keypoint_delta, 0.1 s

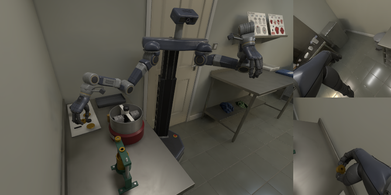R -332 507 609, 0 100 1, -44 0 -90, 22, tips 15 28 124, 24 64 125, 6 66 125, -10 43 56, -22 42 51. L 552 236 743, 0 100 0, -12 0 99, 96, tips 15 12 123, 21 -106 124, 4 -106 125, -13 -107 122, -28 -104 102. Base. Camera 734, 2 49 87, 100 -4 0

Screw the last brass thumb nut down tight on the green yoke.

R542491470489500488509500511t502518495i498490497m500491496r500500500l501499501 L500500500500500500500500500
